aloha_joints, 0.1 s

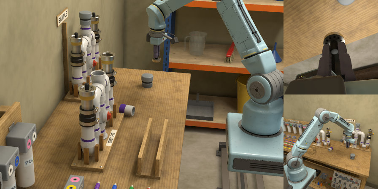R joints 40 33 7 92 -22 65 -33, 505 -307 183, 0 0 -100, -26 -97 0, 12. Torso joints 445. Base. Camera 317 1651 903, 11 -90 -42, -99 -14 3
[0.691, 0.574, 0.129, 1.602, -0.392, 1.135, -0.582, 0.17, 0.445, 0.000, 0.000, 0.000]

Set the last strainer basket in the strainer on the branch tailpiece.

[0.605, 0.539, 0.134, 1.586, -0.407, 1.199, -0.518, 0.00, 0.445, 0.000, 0.000, 0.000]
